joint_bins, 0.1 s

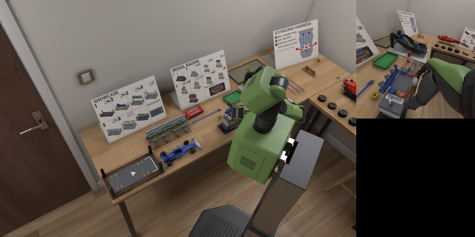R joints -32 45 112 -90 145, 261 -484 123, 32 -15 -94, -45 -90 -1, 53, tips 16 1 125, 15 94 127, 6 45 62, -10 43 56. Torso joints 872. Base. Camera -20 653 1447, 34 -54 -77, -85 -53 0

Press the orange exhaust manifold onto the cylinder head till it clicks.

128 127 127 129 127 101 128 128 128 128 128 128 128 128 128 128 128 128 128 128 128 128
